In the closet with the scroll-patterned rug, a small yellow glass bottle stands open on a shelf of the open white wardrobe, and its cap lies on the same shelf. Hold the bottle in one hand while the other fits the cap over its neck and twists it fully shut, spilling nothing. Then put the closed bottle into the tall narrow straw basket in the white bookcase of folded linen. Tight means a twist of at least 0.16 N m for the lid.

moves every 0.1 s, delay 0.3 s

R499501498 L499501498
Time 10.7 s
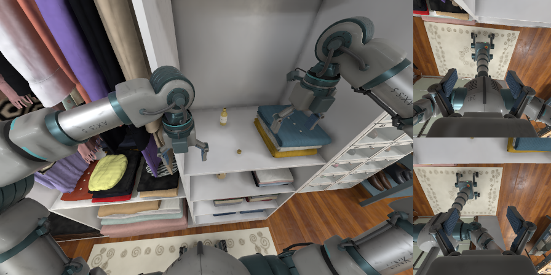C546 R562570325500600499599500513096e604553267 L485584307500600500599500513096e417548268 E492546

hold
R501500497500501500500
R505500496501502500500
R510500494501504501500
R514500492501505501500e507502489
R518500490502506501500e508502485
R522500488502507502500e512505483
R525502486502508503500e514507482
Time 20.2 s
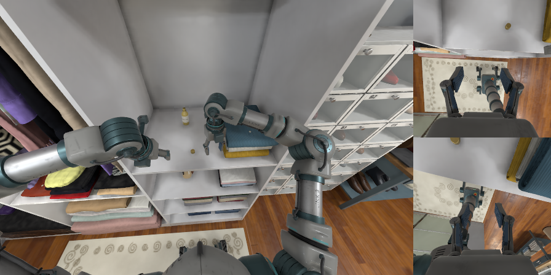C546 R504618349501600498593500536053e575582319 L452602323497589546600499508075e385562258 E492546

R473534525502495500500 L476513509510501501500
R475537525501496500500 L480512508509501502500
R477534523501496501500 L484510507507501501500
R484526517501497501500 L490507505505500501500
R491517511501498501500 L495504502503500501500
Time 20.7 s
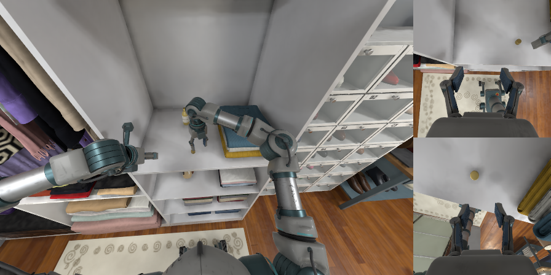C546 R488634364501600499590499544053e556592325 L438610330497579562600499505075e374574252 E492546

R497508504 L499502500
L502500499501500500500
hold
R502500499
hold
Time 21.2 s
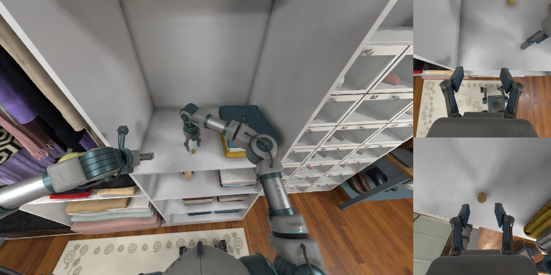C546 R483643370500600499588500547053e550597326 L435612332497575566600500505075e372577251 E492546

L501501499
R502500499 L501502498
R503500499 L502502497
hold
L502500499
hold
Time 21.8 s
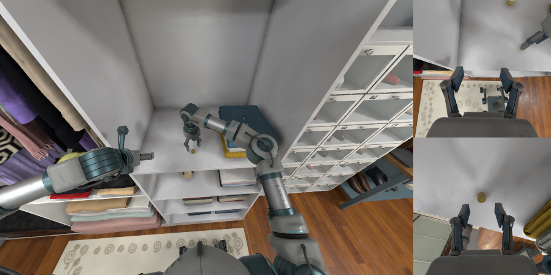C546 R483642370500600500588500547053e550596326 L435612331497575566600500505075e371578251 E492546

hold
R500504499500500500487
R499508500
R498513501
R498516501
R499517500
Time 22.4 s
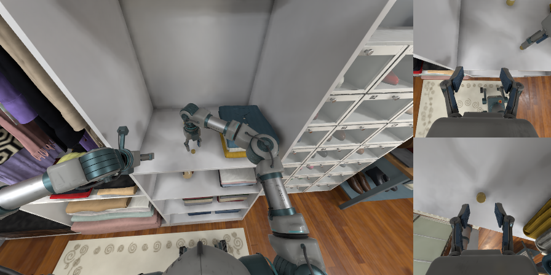C546 R483643370500600500588500547051e550597326 L435612331497575566600500505075e371578251 E492546

R500515500
R501511499
R502506498
R502503499
hold
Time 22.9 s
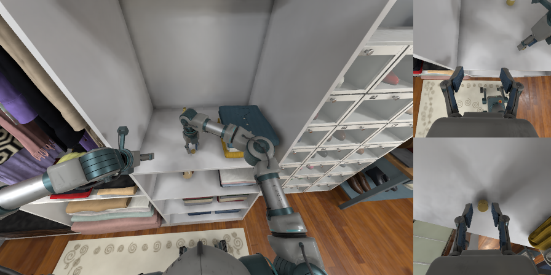C546 R481651371500600499588500547040e548601327 L435612331497575566600500505075e371578251 E492546

hold
R501500498
R501500498501500500460
hold
hold
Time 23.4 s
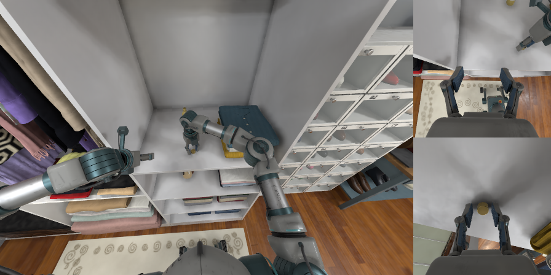C546 R481652371500600499588500547040e549602327 L435612331497575566600500505075e371577251 E492546

hold
R502499499
R502494499
R502487498 L502501500
R503476497 L504502505501500500500
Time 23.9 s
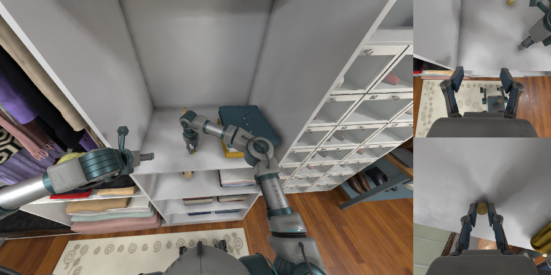C546 R481652371500600500588499547022e549601327 L435612331497575566600500505075e371577251 E492546

R506467495 L506504513502500500500
R513462491 L511506526504501501500e512493519
R521460487 L515509538505501501500e516492527
R527460484 L518510544506501500500e518495532
R529460483499500500500 L519511546507501500500e519499533
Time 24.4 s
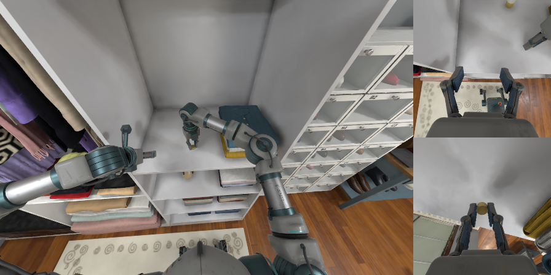C546 R484637369500600501588499547022e551594325 L438613338497573568600500505075e374576256 E492546

R529462482e519479490 L518511546508502500500e520502534
R526465483 L517511546508502500500e520504533
R519472486 L517511546508501500500
R512483491 L517511546507501500500
R506493496 L516511547507502500500
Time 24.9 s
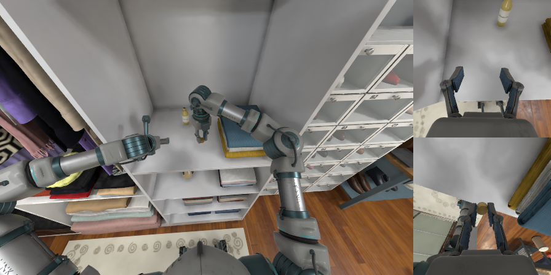C546 R496617362500600501588500547022e562585321 L445618361498566575600500502075e382574270 E492546

R502499498 L516511546508502500500
L517511546508502500500
L517510546508501500500e530514529
R501501498 L517510545508501500500
L517509544508502500500
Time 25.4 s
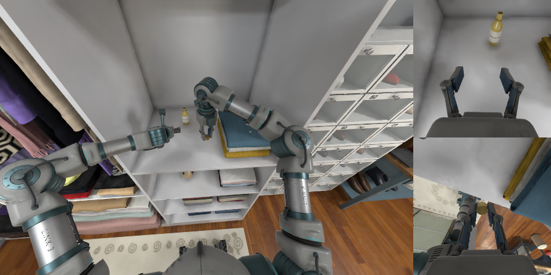C546 R500610359500600500588500547022e566580319 L455625390500556583600500500075e398582291 E492546

L516509543507502500500
L515509540507501500500
L511507529506501500500
L507504517
L502501506502500500500
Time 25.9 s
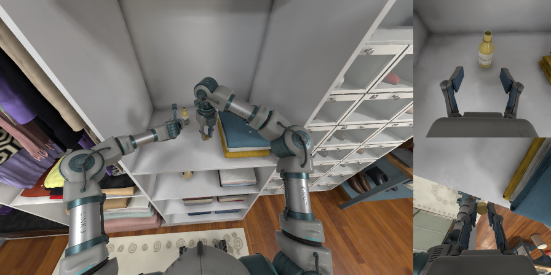C546 R500610359500600500588500547022e566580319 L464630415502545589600500498075e414592304 E492546

L500500500
L499500498
hold
hold
hold
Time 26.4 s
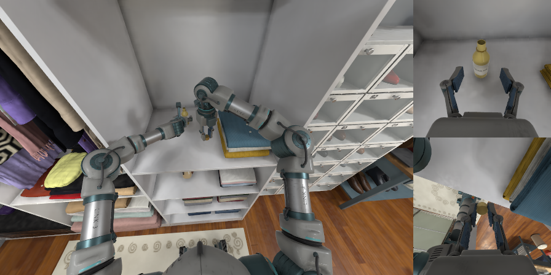C546 R500610359500600500588500547022e566580319 L465631421502543590600500497075e418595307 E492546

R499501498 L498501497
hold
R499501498
R499501498 L499500498
hold
hold
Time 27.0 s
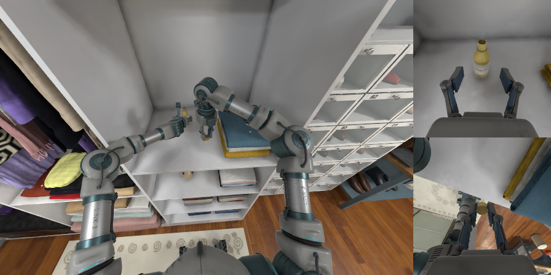C546 R500611359500600500588500547022e566580319 L465631420502543590600500497075e418595306 E492546

L499502502
L499505507
L501508514
L501510521
L501511524
L501511522
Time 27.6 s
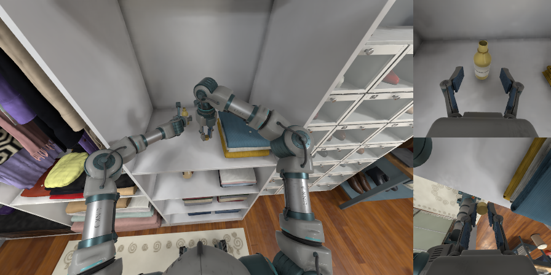C546 R500611359500600500588500547022e566580319 L465633425502543590600500498075e421598308 E492546

L501508515
L500505508
L499502502
hold
hold
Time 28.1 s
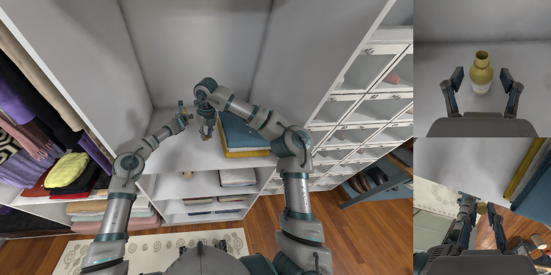C546 R500611358500600500588500547022e565580318 L466638436502543590600500497075e433607312 E492546

hold
hold
L500501495
L499501494
hold
L499500496
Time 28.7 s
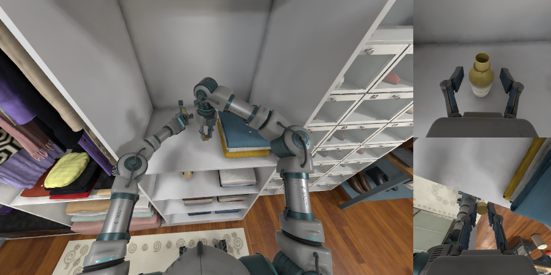C546 R500611358500600500588500547022e565580318 L466638436502543590600500498075e434607312 E492546

hold
hold
L499501496501500500460
L499501496501500500460
L499500496500500500460
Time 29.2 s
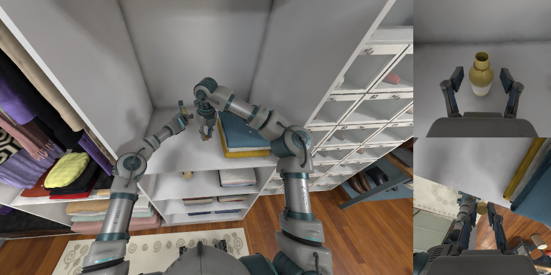C546 R500611358500600500588500547022e565580318 L465638436502543590600500498075e433607312 E492546

L499500496500500500460
L499500496500500500460
L499501496500500500490
L499499494500500500490
L500496491500500500490
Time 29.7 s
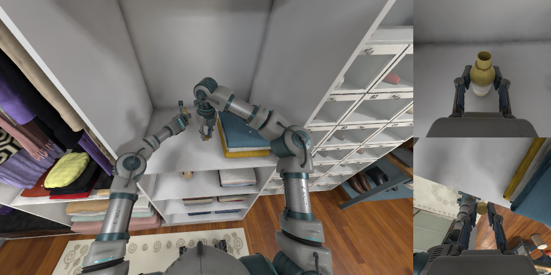C546 R500611358500600500588500547022e565580318 L465638436502542591600500497042e433607312 E492546

L502493483500501500500
L504491472500502500500
L505491463500504500500
L506495458500505500500
L506499455500506500500
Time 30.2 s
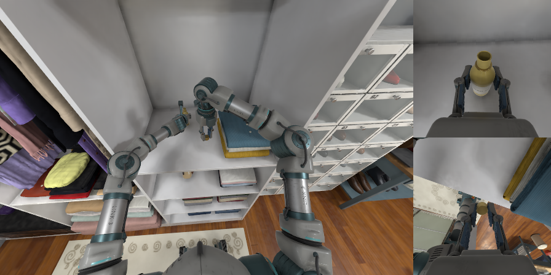C546 R500611358500600500588500547022e565580318 L467635429503542591600500496042e426601309 E492546

L507500455499507500500
L508500455499507500500e475489486
L508500455499507500500e478489486
L508500455499507500500e479491486
L509500454500507500500e480493486
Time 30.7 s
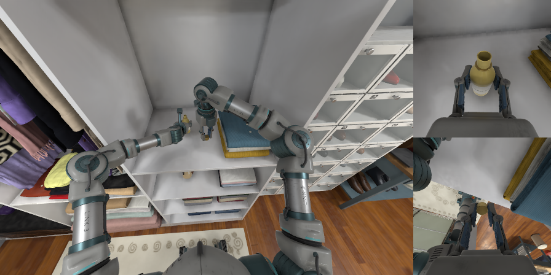C546 R500611358500600500588500547022e566580319 L471633406514542590599500485042e408592302 E492546

R498501499 L509500455500507500500
R494500500 L509499455499507500500
R486498502 L508499455499507499500
R478497504 L508500457500507500500
R472497505 L506500464500506500500
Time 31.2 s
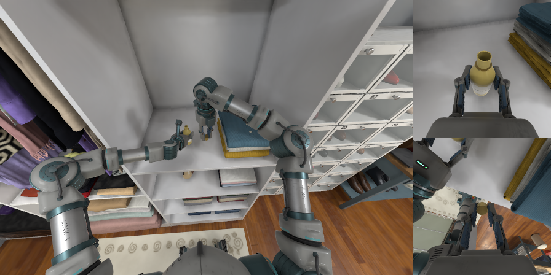C546 R499610359500600500588500547022e564580319 L475633382525542587596501472042e396589293 E492546

R470498506 L505500475500504500500
R473499505 L503500486500502500500
R478502504 L502501494
R483504503
R488506502
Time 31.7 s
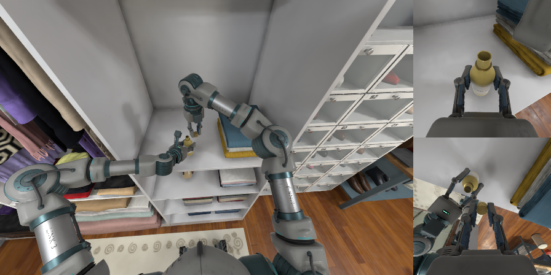C546 R485609363501600499588500547022e547580319 L478632366533542585593500464042e390589289 E492546

R492506501 L502500498
R496504500
R499502499
hold
hold
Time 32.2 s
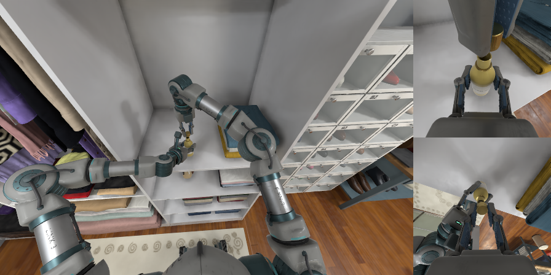C546 R478611365501600500588499547022e538582318 L478632365533542585593500464042e390589289 E492546

hold
hold
Le503496500
R503501498 L502500500
R504501497 L503500501
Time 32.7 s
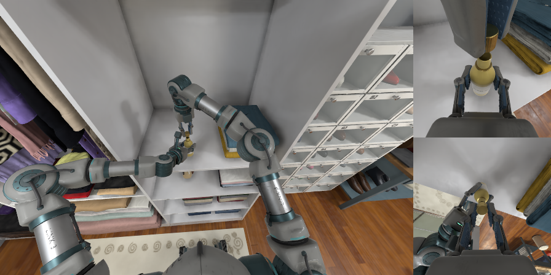C546 R477611365500600500588500547022e538582318 L478632365533542585593500464042e390589289 E492546

hold
hold
hold
R501506498
R501511498
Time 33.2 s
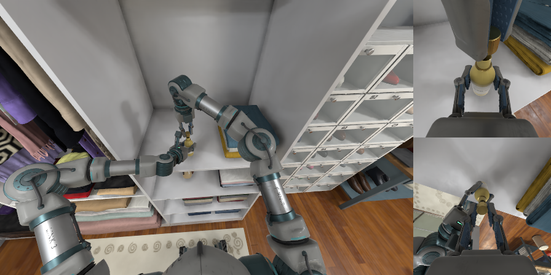C546 R478611365500600500588500547022e539582318 L479632366533542585593500464042e391588289 E492546

R502511498
R502508498
R502505498 L502500499
R502505498
hold
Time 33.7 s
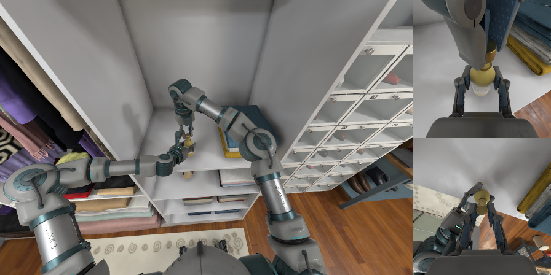C546 R478614365501600500588499547022e540583319 L479633366533542585593500464042e391588289 E492546

hold
hold
R501501499
R501499499
hold
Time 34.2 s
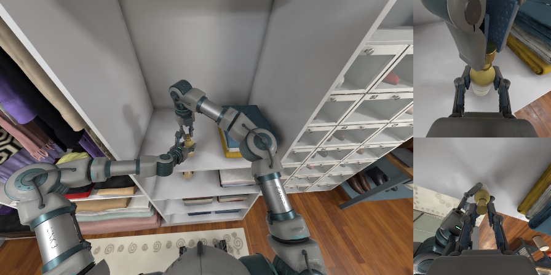C546 R478615365500600500588499547022e541584319 L479633366533542584593500464042e391588289 E492546

R501502498
R501505498
R501506498
R502506498
hold
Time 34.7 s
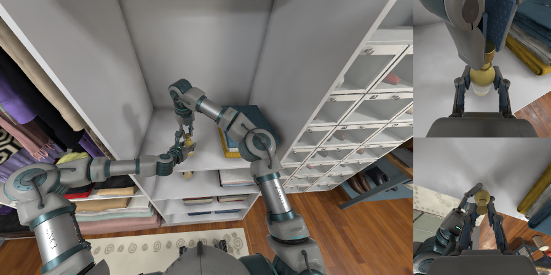C546 R478615365501600500588499547022e540584319 L479633366533542584593500464042e391588289 E492546

hold
R501504498
hold
hold
R501503498
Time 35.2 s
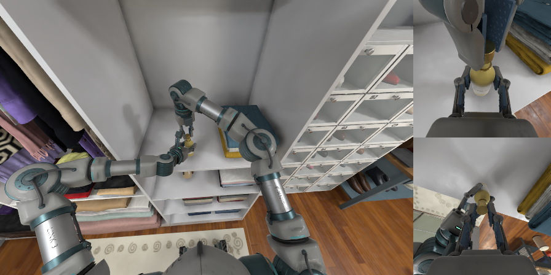C546 R478615365501600500588499547022e540584319 L479633366533542584593500464042e391588289 E492546

R502502498
R502502498
hold
hold
R502503498 L501500498
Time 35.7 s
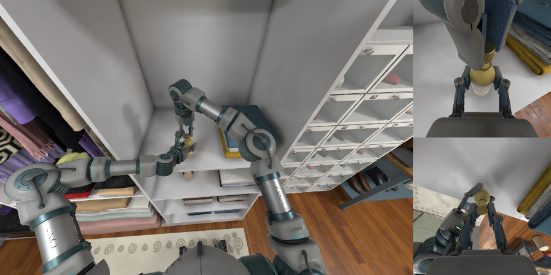C546 R478615365501600500588499547022e540584319 L479633366533542585593500464042e391588289 E492546

R502504498
hold
R501505498
R501505498
R501505498
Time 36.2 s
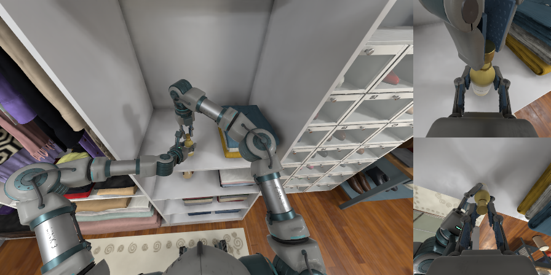C546 R478615365500600500588500547022e540584319 L479633366533542584593500464042e391588289 E492546

hold
hold
R502503498
R502501498
R502501498
